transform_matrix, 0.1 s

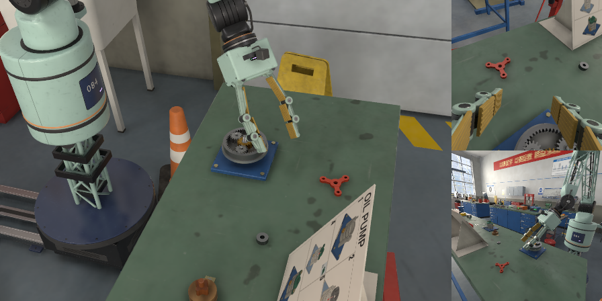R 820 -250 101, 48 -44 -76, -67 -74 1, 89. Camera 1036 -1242 952, -25 71 -66, 95 29 -5
matrix: 0.564 -0.670 0.483 0.820 -0.504 -0.742 -0.441 -0.250 0.654 0.005 -0.757 0.101; gripper: 0.089

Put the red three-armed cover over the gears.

matrix: 0.558 -0.664 0.499 0.877 -0.495 -0.748 -0.442 -0.256 0.666 -0.001 -0.746 0.095; gripper: 0.076
